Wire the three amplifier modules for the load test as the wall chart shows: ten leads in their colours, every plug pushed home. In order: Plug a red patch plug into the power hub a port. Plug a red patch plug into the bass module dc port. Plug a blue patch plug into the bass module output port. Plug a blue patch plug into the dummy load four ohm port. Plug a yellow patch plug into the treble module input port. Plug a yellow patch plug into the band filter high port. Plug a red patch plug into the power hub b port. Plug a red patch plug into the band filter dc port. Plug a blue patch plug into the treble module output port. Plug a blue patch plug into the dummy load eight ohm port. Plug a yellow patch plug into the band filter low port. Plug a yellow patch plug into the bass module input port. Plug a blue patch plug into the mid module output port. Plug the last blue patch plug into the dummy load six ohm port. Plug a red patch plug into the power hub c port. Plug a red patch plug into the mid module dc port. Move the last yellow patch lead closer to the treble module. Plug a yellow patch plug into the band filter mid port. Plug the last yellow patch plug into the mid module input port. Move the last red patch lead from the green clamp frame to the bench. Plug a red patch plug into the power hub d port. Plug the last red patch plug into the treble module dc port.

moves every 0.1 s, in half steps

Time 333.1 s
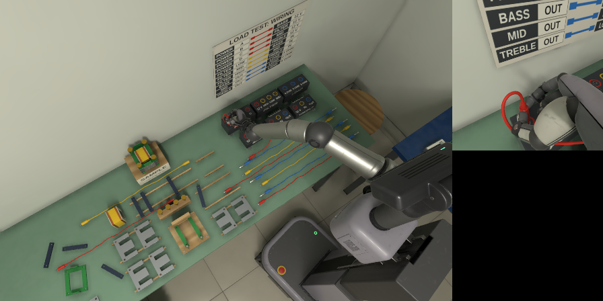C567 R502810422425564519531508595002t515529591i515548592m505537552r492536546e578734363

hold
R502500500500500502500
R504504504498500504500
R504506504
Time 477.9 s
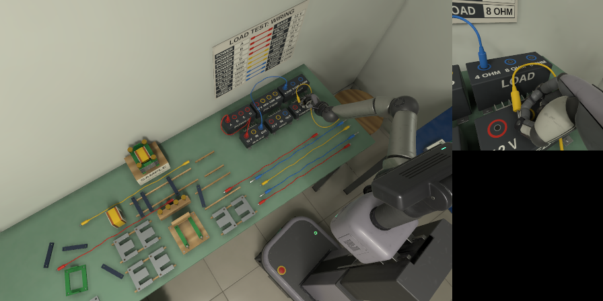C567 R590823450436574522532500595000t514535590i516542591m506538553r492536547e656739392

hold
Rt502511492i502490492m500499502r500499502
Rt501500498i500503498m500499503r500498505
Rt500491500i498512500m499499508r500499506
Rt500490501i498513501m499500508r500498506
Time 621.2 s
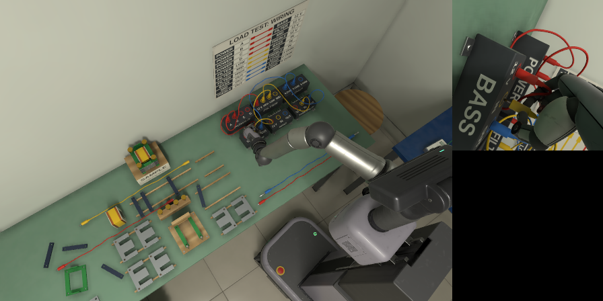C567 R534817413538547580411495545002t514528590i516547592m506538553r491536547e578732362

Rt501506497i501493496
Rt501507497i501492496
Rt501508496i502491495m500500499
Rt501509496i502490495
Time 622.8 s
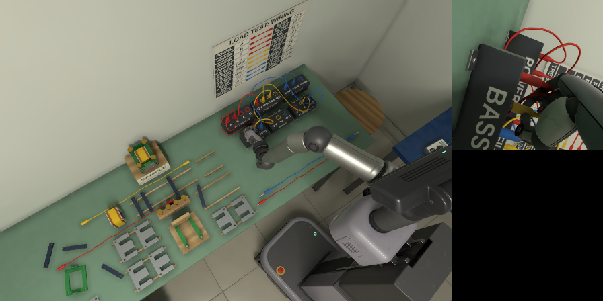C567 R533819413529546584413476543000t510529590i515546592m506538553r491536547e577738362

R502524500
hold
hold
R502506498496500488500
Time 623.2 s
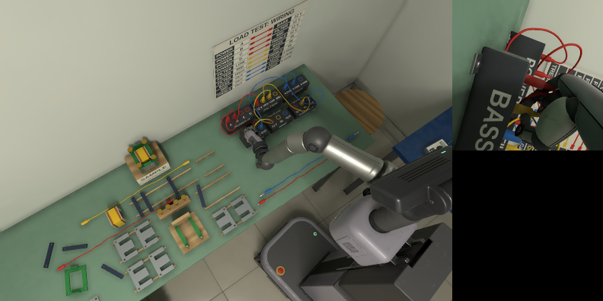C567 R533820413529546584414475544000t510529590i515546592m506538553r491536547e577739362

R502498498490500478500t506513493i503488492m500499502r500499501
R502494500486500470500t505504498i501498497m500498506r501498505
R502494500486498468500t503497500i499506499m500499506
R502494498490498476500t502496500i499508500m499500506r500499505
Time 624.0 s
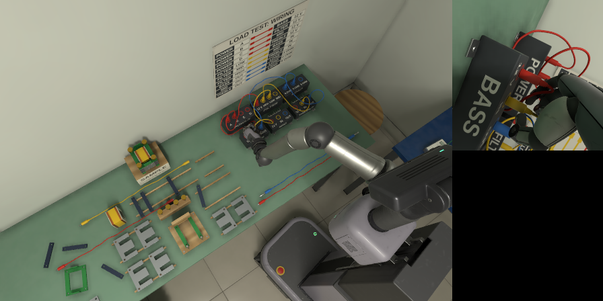C567 R534817413537547580411495545009t515525590i515555592m505537564r492534555e577732362

R500406498m501500500
R502382494498502502500m500500498
R504370486494502506500t500499501i500501500
R512388466486506514500t500499500e550396495
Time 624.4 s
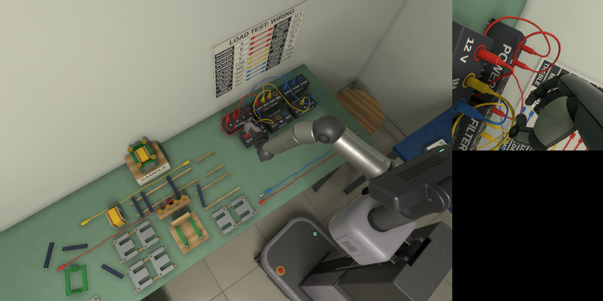C567 R534801413537548579411495545009t515524590i515555592m505537563r492534555e581718361

R517420444476508522500
R521460428468510528500t500499500m500499500
R523486420462510532500
R523504418462512532500
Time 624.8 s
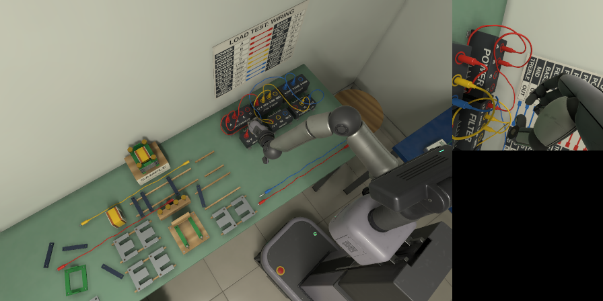C567 R537792403533564570414490550010t515523590i515555592m505536563r492534555e589706361

R525512418460512535500
R525518420462512534500
R525522422460512535500
R525524422462512534500
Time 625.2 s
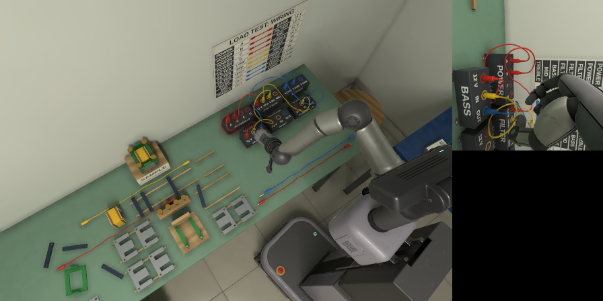C567 R540794392525580555418487556010t515523590i515555592m505536563r492534555e595702365

R525526422460512533500
R525528422460512533500
R525530424460512533500
R523530426462512534500e533526546
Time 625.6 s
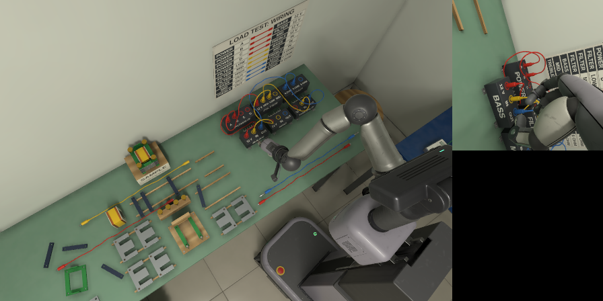C567 R544800378511594533426486565010t515523590i515555592m505536563r492534555e600703370

R523532428462512534500
R521534430462510534500
R521538434462510534500
R519542438460510535500
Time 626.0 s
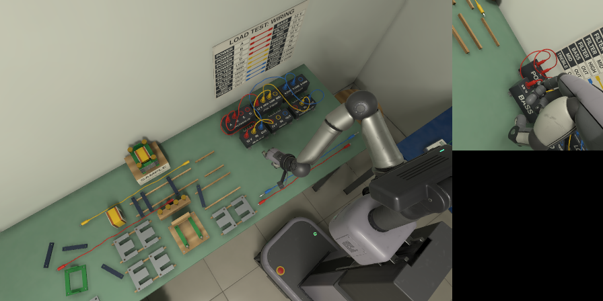C567 R547804368496599516431486571010t515523590i515555592m505536563r492534555e604709377

R519546442460512535500
R519552446460512535500
R519558448462512534500
R517562450462510532500
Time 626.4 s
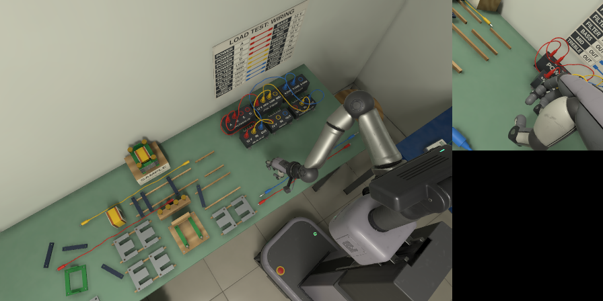C567 R549813358476597493439491579010t515523590i515555592m505536563r492534555e607721384

R517562452464510532500
R517554456468508526500
R519544460476508522500
R516528470
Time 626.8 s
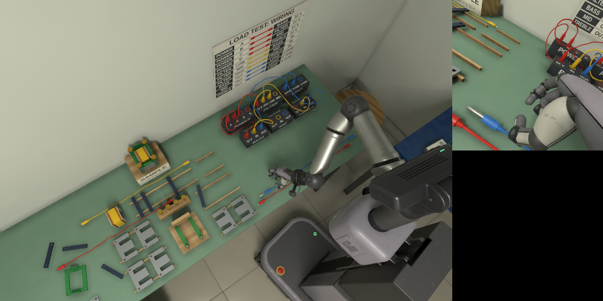C567 R551821351463590479443496582010t515523590i515555592m505536563r492534555e611735389

hold
R504506490496500502500
R500502496
hold
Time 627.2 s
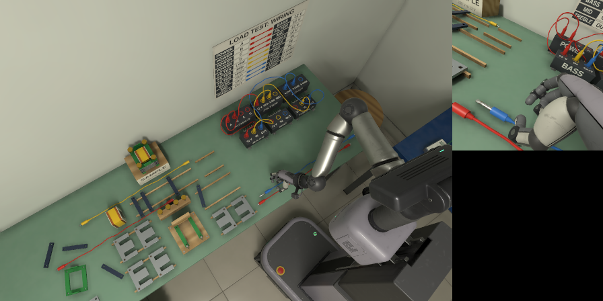C567 R553824348458588475445498583010t515523590i515555592m505536563r492534555e611739389

R498498498500500500500
R498500498502500500500e504508502
R490508492508500504500e486522496
R482520488514500508500
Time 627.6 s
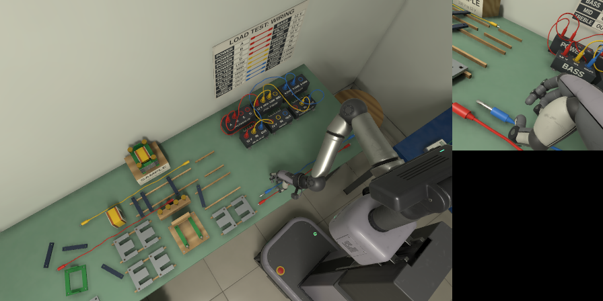C567 R552824348458588477445496583010t515523590i515555592m505536563r492534555e611740389

R474530482518500512500
R472534480518500512500
R476534482514500510500
R484532486510500508500
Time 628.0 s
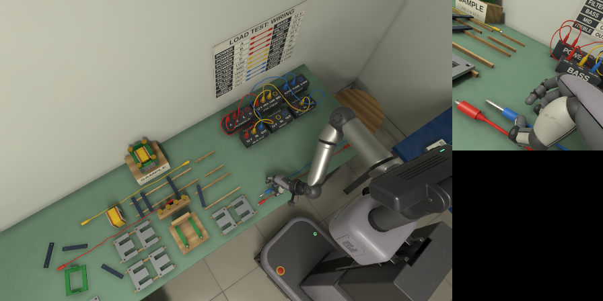C567 R548829345453587484445485582010t515523590i515555592m505536563r492534555e604747386

R492528492
R496524496
R502516494
R506510490
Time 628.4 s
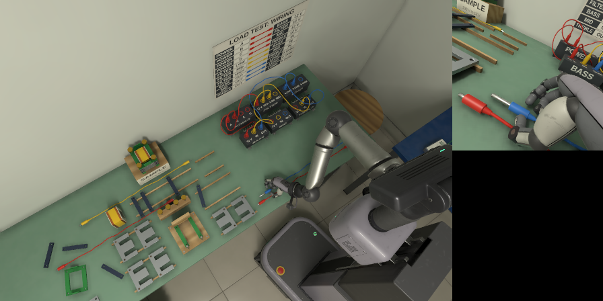C567 R548833345451586486446483582010t515523590i515555592m505536563r492534555e602752384

R508504486
R508500484
R508500484496500496500
R508500484490500492500
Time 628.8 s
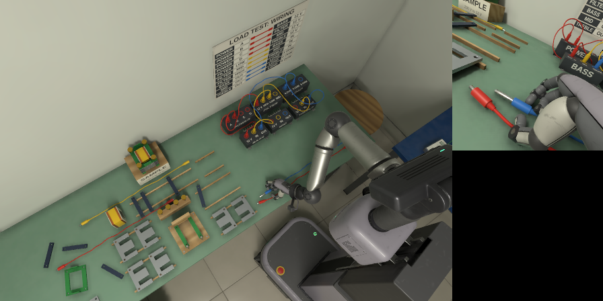C567 R549833343452586485446483582010t515524590i515556592m505536563r492534555e602753384

R506504488484500490500
R504506492482500488500
R502508496484500490500
R500508498488500492500t499499501
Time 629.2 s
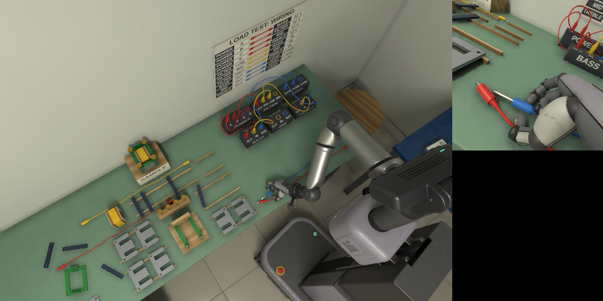C567 R550834341456587478445494583010t515524590i515556592m505536563r492534555e603751385

hold
Rt499498501
hold
Rt499502501i500496500
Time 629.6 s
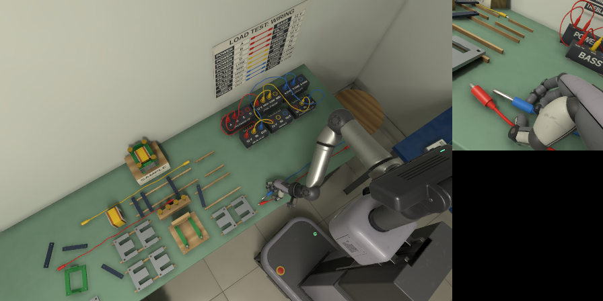C567 R550834341458587475445497583010t515524590i515555592m505536563r492534555e604750385

Rt499504501i500495500
Ri500495500
Ri501495500
Ri501495500
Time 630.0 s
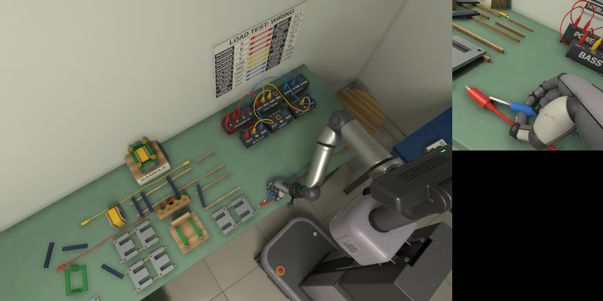C567 R550834341458587475445498583004t515527591i515550592m505536563r492534555e604750385

Rt499502500i500495500
Rt499500499i500498499
Rt500505497i501494496m500500498r500500498
Rt500510496i502491495m500500497
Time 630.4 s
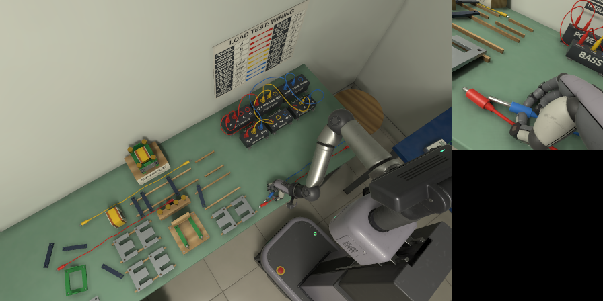C567 R550835341458587475445498583003t515526590i515547591m505536562r492534555e604750385

Ri502491495r500500497
R498500500t500510496m500500497
R498494502i501491495r500500498
R498484502t500510496m500500497r500500498
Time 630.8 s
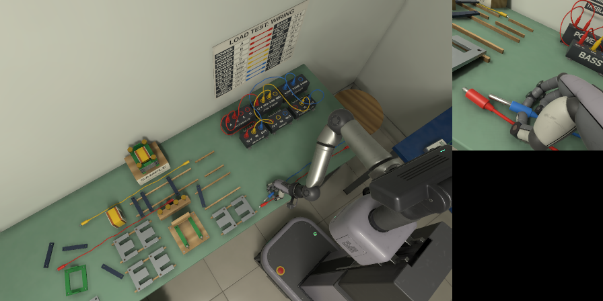C567 R550834341458587475445498583001t515527590i516546591m505536558r492534551e603750385

R500470508r500500498
R502456512t500508497i501494497m500500497r500500498
R506446522t500505498i500496498r500500498
R506444528m500500498r500501498
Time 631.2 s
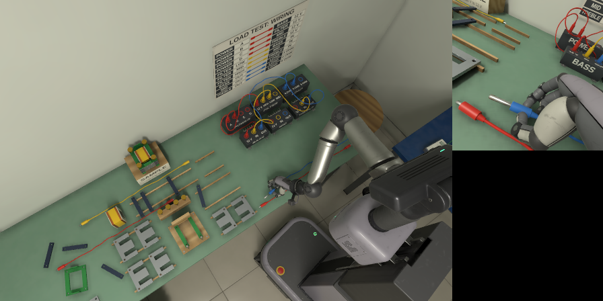C567 R550829343458587475445497583002t515527590i516546591m505536555r492534549e605745387

R504456524i501496498m500501499e534462514
R502474514m500501499e524480510
Re512490506
hold
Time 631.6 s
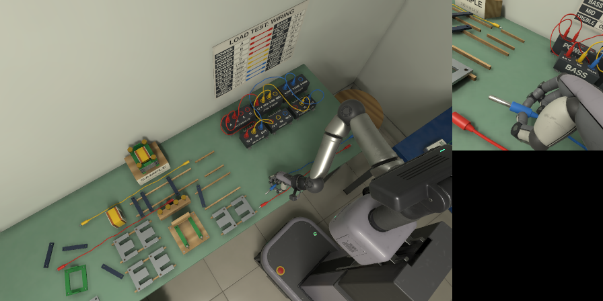C567 R551824346458587475445497583002t515527590i516546591m505537554r492535548e610740389

hold
hold
R494492516504498498500
R490482536510494496500
R489466558520490494500
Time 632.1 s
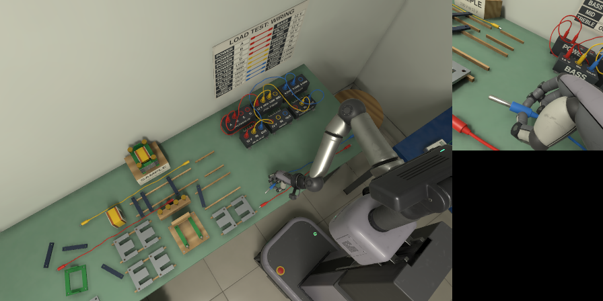C567 R550823348459588476444496583002t515527590i516546591m505537554r492535548e610738389

R491452570528486492500
R493438578536482488500
R497430582542480485500
R501426584544478485500
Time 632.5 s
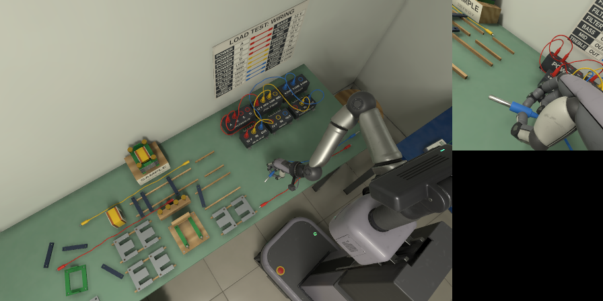C567 R549816359464592486438488577002t514527590i516546591m505537554r492535548e614725388

R505428582546476485500e536410478
R511434580546476483500e538420476
R513440578546476483500t501506498i501494498r500501499e536428476
R517448576546478483500t501507497i501493497m500501499e530436474
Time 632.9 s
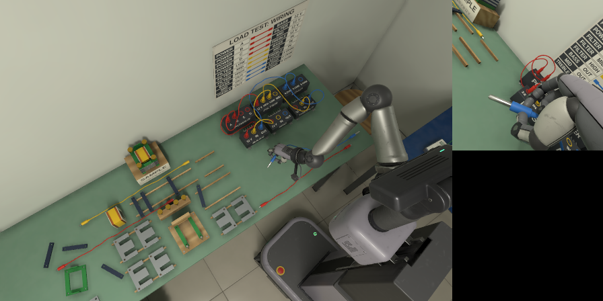C567 R551805374473596508426474562002t515527590i516546592m505537554r492535548e619712385

R519452576546478485500t501508497i501492496e528444476
R523460574546478485500t500505498i500495497
R527466572546478485500
R529472572546478483500i501495497
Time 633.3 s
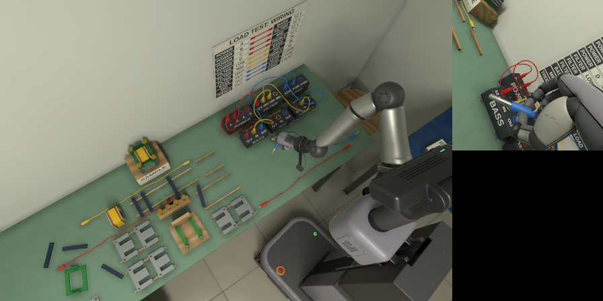C567 R554798386478593528417467545003t515527591i515546592m505538553r492536547e624704381

R531478572546476483500
R533484574546476483500
R533490576546476483500
R533494578546478485500
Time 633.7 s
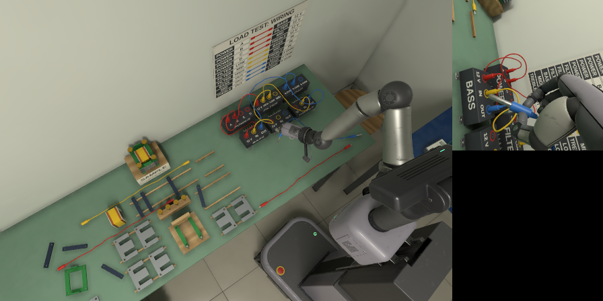C567 R559795399481586548410465526003t515527591i516546592m505538553r492536547e627701380

R533496582546478485500e522508508
R531496586546478485500e522514512
R529498588546478483500
R527498592546476483500
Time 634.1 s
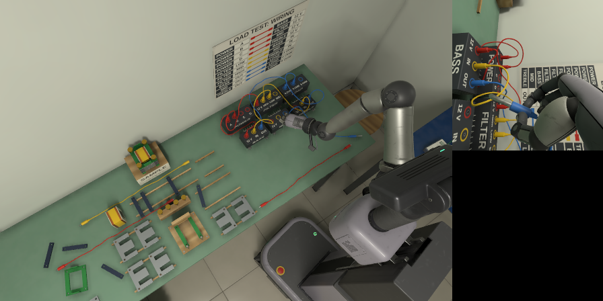C567 R564794413480573565405468506003t515527591i516546592m505538553r492536547e630703381

R525500594544476483500
R525506596544476483500
R525514596544478485500
R521536584540480487500m500499501
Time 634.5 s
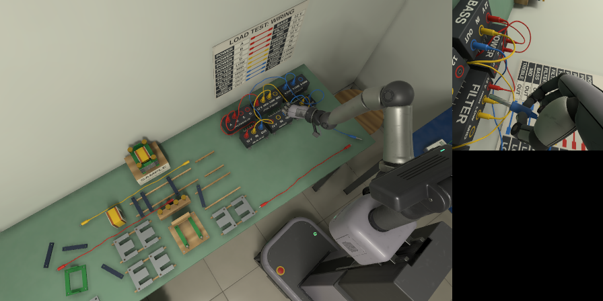C567 R567794428476558578403477487003t515527591i516546592m505538553r492536547e631707384

R517556568532484490500
R511568544522490494500
R506568522512494496500e486566526
R502558508
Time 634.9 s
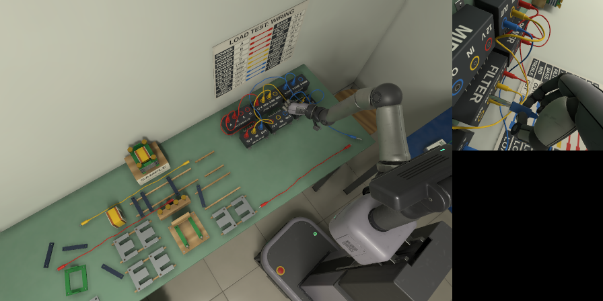C567 R569803438473547584404484478002t515527591i516546592m505537554r492536547e628717388

R502546500
R500528498
hold
hold
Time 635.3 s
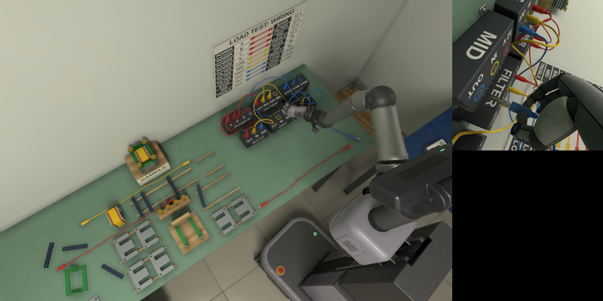C567 R569809438472547584404484477002t515527591i516546592m505537554r492536547e627722390

hold
hold
R500502498504500500500
R500506498508500502500
R500508498
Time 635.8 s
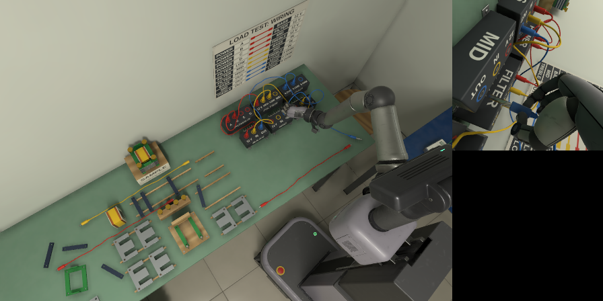C567 R569810438472546584404484477002t515527591i516546592m505537554r492536547e627723390

R500510498
R500512496502500500500
R500514496
R500514498
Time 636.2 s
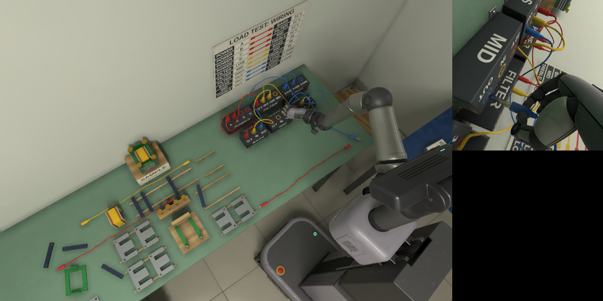C567 R569812438472544585404484477002t515527591i516546592m505537554r492536547e626725391

R500514498
R500510498
hold
hold
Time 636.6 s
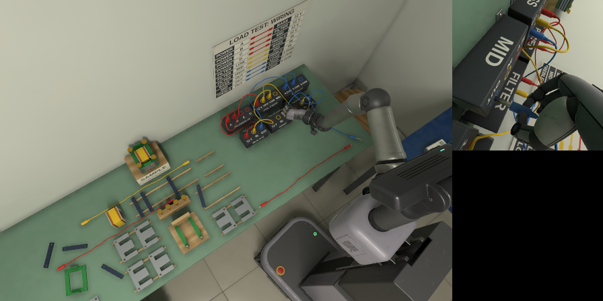C567 R569814438472544585404484477002t515527591i516546592m505537554r492536547e625727391

hold
R500500498500500504500t500506498i501494497r500500501
R500500498498500506500t501509496i502492495
R498508498498500510500
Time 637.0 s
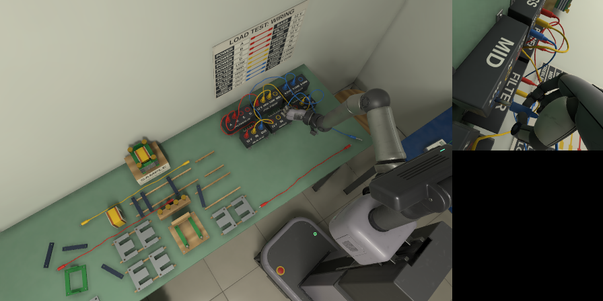C567 R569814438471544585404483477002t515527591i517546592m505537554r492536548e625728391

R496514496498500510500t501510496i501491495m500501499r500500499
R500520494498500512500
R506522494498500510500t502511495i500489494
R508524500496500510500t504513494i501488493
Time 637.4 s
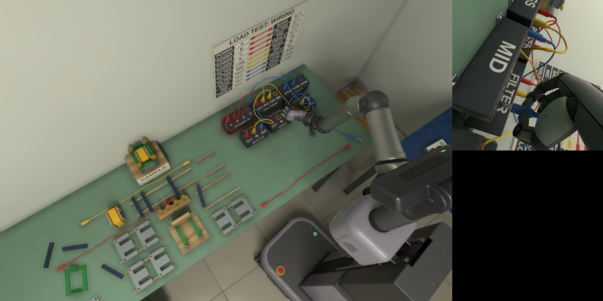C567 R569816437469543585406476477002t512528591i516546592m505538553r492536547e626731392

R506526504496500510500t505515492i502487491
R498522506496500512500t505517491i503485490
R496524504496500512500t505518490i503484488
R494526500496500510500t506519490i504483488
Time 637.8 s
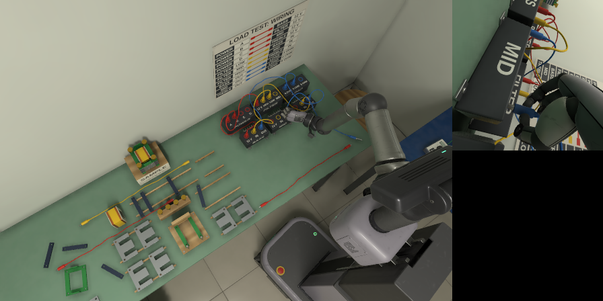C567 R569818438466541584407470477000t511529590i516546591m505538553r492536547e626735393

R496528496496500510500
R502530492
R504526494
R504520496
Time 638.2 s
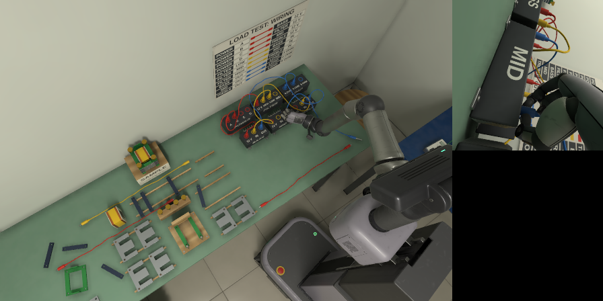C567 R569821438464541584409466478000t510529590i516546591m505538553r492536547e626739393

R500516498
hold
R500514500
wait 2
R500506500502500488500t507517490
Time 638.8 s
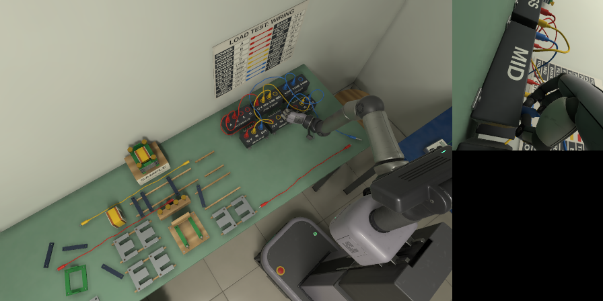C567 R569821438464541584409465477000t510529590i516546591m505538553r492536547e626739393

R500498500504500478500t506513493i502489492m500500502r500500502
R500494498506500468500t505503498i500499498m500499506r500498505
R500494498508500468500t504497500i499507500m500498507r500499506
R498494498506500474500t504496501i499508501m500499506r500499505
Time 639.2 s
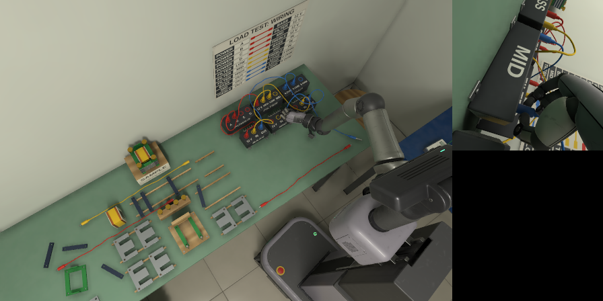C567 R570820438469543585405478477002t512528590i515549591m505537558r492534551e625735392

R498492496t503496501i499507501m500500504r500499504
R502482482i499503501e510478498
R508470470t500499500
R510446468i500499500m500500501
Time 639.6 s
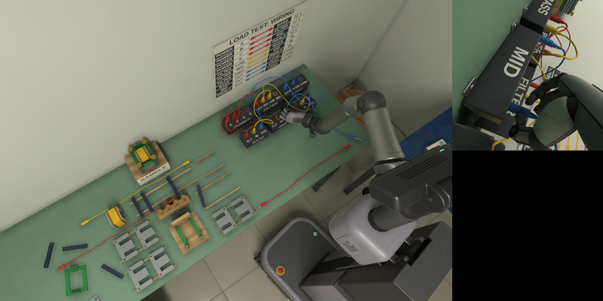C567 R570819437472544586404485477009t515524590i514555592m505537562r492533555e625731392

R508424472
R506396480
R506378486500502500500t500499500i500502500
R518380486498514500500
